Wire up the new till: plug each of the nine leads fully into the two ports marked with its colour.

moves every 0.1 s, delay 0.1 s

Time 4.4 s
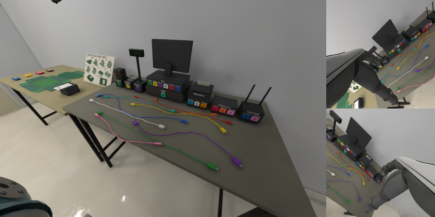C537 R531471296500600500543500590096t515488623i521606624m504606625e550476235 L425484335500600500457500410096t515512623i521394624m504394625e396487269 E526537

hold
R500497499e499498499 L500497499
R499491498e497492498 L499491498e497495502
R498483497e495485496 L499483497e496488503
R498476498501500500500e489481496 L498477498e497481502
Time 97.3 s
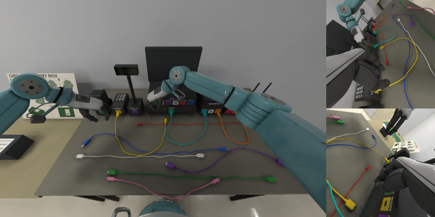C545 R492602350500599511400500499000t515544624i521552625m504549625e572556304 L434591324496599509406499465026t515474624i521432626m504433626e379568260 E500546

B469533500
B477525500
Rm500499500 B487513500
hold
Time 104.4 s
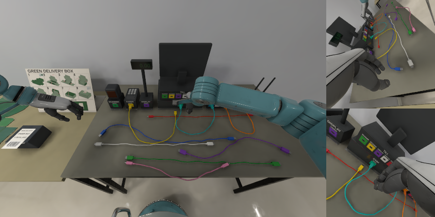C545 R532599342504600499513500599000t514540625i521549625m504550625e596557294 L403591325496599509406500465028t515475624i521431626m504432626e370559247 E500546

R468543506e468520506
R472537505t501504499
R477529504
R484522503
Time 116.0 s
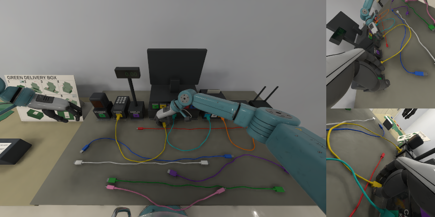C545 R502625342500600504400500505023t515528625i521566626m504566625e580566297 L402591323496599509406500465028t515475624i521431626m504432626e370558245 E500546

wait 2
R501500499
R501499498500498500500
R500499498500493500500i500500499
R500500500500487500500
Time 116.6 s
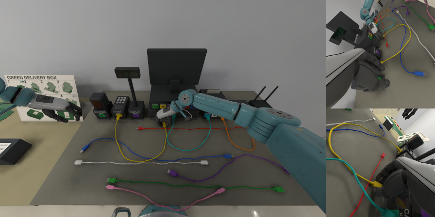C545 R502625341500600504400500504023t515528625i521566626m504566625e581567297 L402591323496599509406500465028t515475624i521431626m504432626e369558245 E500546

R500501500500483500500
R501502500500484500500i500500501
R500501500500490500500
hold
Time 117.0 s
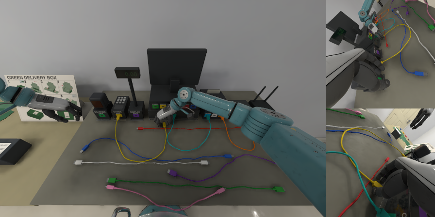C545 R502625341499600504401499483023t515528625i521566625m504566625e576567298 L402591323496599509406500465028t515475624i521431626m504432626e370558245 E500546

R500501500t500499500 L500500500
hold
Rt500503500i500496500m501498500
Rt500505500i500494500m501495500
Rt500505500i500493499
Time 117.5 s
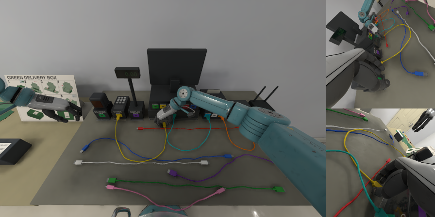C545 R502625341499600504402499480022t515528625i521565626m504565625e575567298 L402591323496599509406500465028t515475624i521431626m504432626e369558245 E500546

R501501500t500505500i500493499m500495500
Rt500501500i500497500m500495500
Rt500504499i500497499m500499500
Rt501512496i499492497m500498498
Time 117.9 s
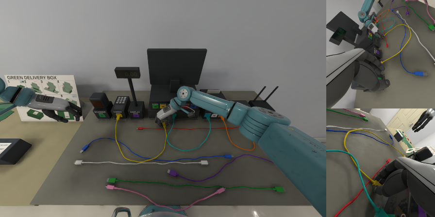C545 R502625341499600504402500480013t515532625i521560626m504560626e575567298 L402591323496599509406500465028t515475624i521431626m504432626e369558245 E500546

Rt502520493i499488495m500496497
R500500500t502522492i499487495m500494497
R500495500i499486494m500493497
R500488500i499486495
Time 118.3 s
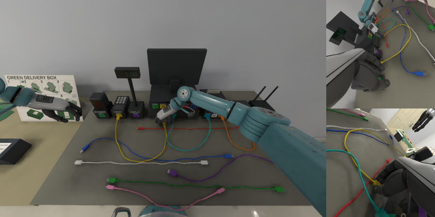C545 R502625341499600504402500480011t515534624i521559625m504560625e575567298 L402591323496599509406500465028t515475624i521431626m504432626e369558245 E500546

R500477498
R500468493500501500500e513482503
R500461482500502500500
R500459471500503500500
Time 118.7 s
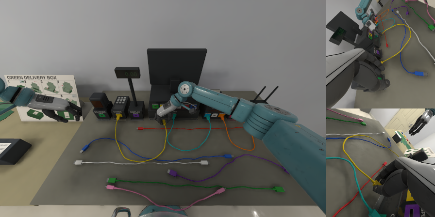C545 R503617340499600504402500480011t515534624i521559625m504560625e579563299 L402591323496599509406500465028t515475624i521431626m504432626e369558245 E500546

R499458466500505500500
R499462472500507500500
R497478501499509500500
R495495530499510500500
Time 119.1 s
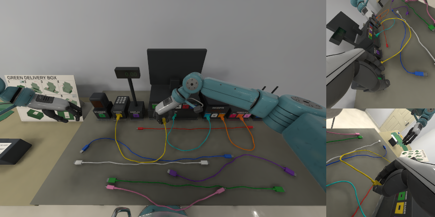C545 R502599328500600505401500488011t515534624i521559626m504560625e589555298 L402591323496599509406500465028t515475624i521431626m504432626e369558245 E500546

R495505540499508500500
R498508535500505500500e482499506
R499507525
R500505518
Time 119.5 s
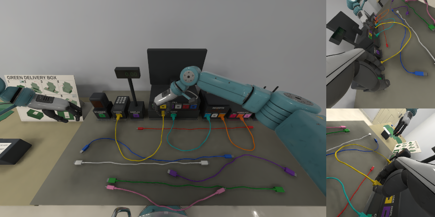C545 R501600341500600503400500499011t515534624i521559626m504560625e582554300 L402591323496600509406500465028t515475624i521431626m504432626e370558245 E500546

R500504510
hold
hold
hold
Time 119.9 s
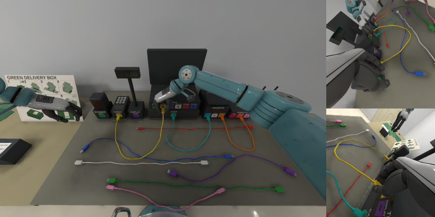C545 R501601346500600504400500499011t515534624i521559626m504560625e579554301 L402591323496599509406500465028t515475624i521431626m504432626e370558245 E500546

hold
R500500502501502500500
R500500504501504500500
R500500505
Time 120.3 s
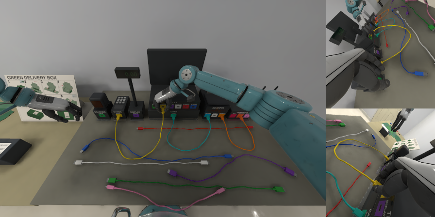C545 R501601346500600504400500501011t515534624i521559626m504560625e579554301 L402591323496599509406500465028t515475624i521431626m504432626e369558245 E500546

R500500504
R500500504
R500500504
hold
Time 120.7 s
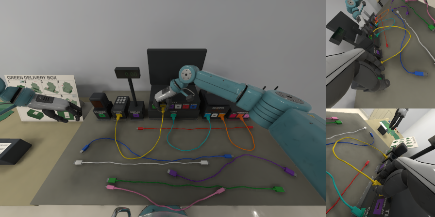C545 R501601348500600505400500503011t515534624i521559626m504560625e578554301 L402591323496599509406500465028t515475624i521431626m504432626e369558245 E500546

hold
hold
R502500504501497502500t503527489i499481492m500492497
R503500507502494503500t503528488i499480491m500491496
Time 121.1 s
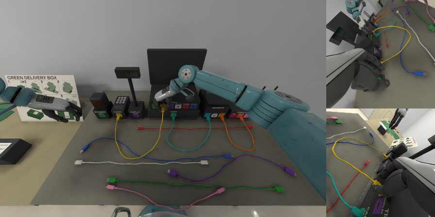C545 R501601348500600505400500502011t516534624i521559626m504560625e578554302 L402591323496599509406500465028t515475624i521431626m504432626e369558245 E500546

R503500509503494502500
R503501510503495500500m501491496
R503501509503498500500
R503501507502500500500
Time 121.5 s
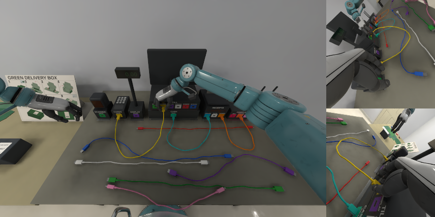C545 R501601350497600507400498494010t518534624i525559626m504560625e577555302 L402591323496599509406500465028t515475624i521431626m504432626e370558246 E500546

hold
R502501507
hold
Rt499529487i495478490m500490496
R502501508502500500500t499531486
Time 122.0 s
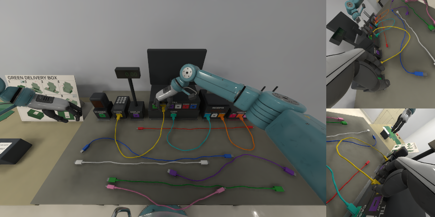C545 R501601350497600507400497494010t519534624i525559626m505560625e577555302 L402591323496599509406500465028t515475624i521431626m504432626e370558246 E500546

R503501509504500500500i496477489m500490495
R504501511505500500500t501531485i499477490
R505501511504500500500
R504501511503500499500
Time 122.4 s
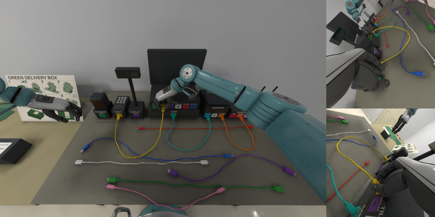C545 R501601351497599510400497492010t519535624i520560626m505560625e577556302 L402591323496599509406500465028t515475624i521431626m504432626e370558246 E500546

hold
hold
R505500510502502500500
R505500511503502500500
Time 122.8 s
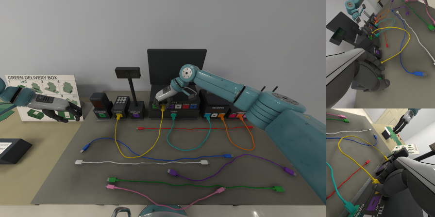C545 R501601351497599511400498491009t519536624i517561626m505560625e577555302 L402591323496599509406500465028t515475624i521431626m504432626e370558246 E500546

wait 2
R505500511
hold
R505500510t500523491i503481493m500492497 Li500501500m500501500
R503500506501501500500t500508497i501494498m500497499 L500500501t500495499i500504499m500502499
R501500501500500500500t500499500i499500500m500501500 Lt500498500i500502500m500502500
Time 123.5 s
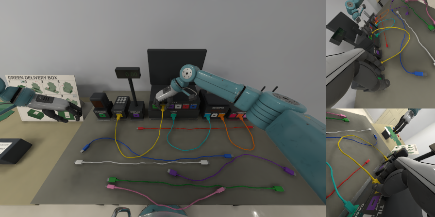C545 R501601352497599513400498491010t519536623i518561626m505560625e577556302 L402591323496599509406500465028t515475624i521432626m504432626e370558246 E500546

R500501499t499499500i498501500 Lt500495499i500503499m500502499
Rt500498500i499501500m500501500 Lt501492498i500505499m500503499
Rt500498500i499502500m500502500 L500499500t500501500i500499500m500499500
R500499500t499495500i499505499m500505500 L500499500501499500500m500499501
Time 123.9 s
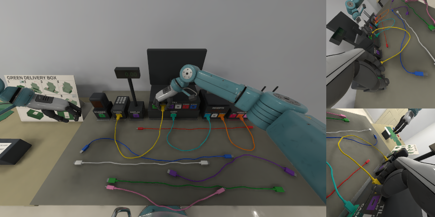C545 R501601351497599513400498490014t519534624i518563626m505562625e578556301 L402591323496599509406500465019t516469623i521436625m504435625e369558245 E500546

R500495498t498495500i501504499 L499500500501497500500i500497501
R500489494t497496500i501502499 L498501500500494500500
R500486489500503500500i503500500 L497501501499491499500
R500486486500507500500t498499500e515490498 L496501502500488499500
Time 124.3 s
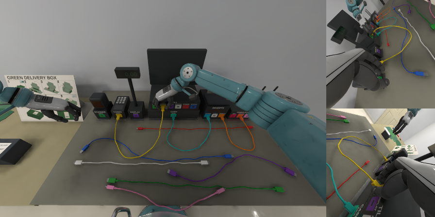C545 R501599350497599513400498490023t518529624i518567625m505567625e579555301 L402591323496599510408500461024t515472624i521434625m504434626e369557243 E500546

R500490484499510500500m499500500 L494502502500484499500
R500495483499513501500i501500500 L493502502500482500500
R499498483499514501500 L493502502500481500500
R500499484499514501500 L494502503500481499500e495463489
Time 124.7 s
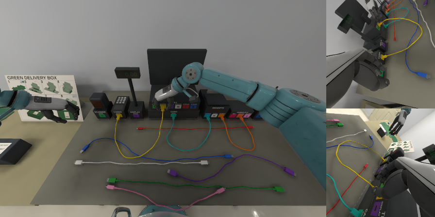C545 R501595343498599512400498505024t516528624i521567625m504567625e585552300 L399591324495600508419501442024t515472624i521434625m504434626e367551239 E500546

R502499486499514501500e509499497 L493501503500481499500e497456492
R505500489499514501500e512496496 L492501503501481499500e500460494
R507501491499514500500 L494502502500482499500e501470496
R508501493499514500500 L493501503500481499500
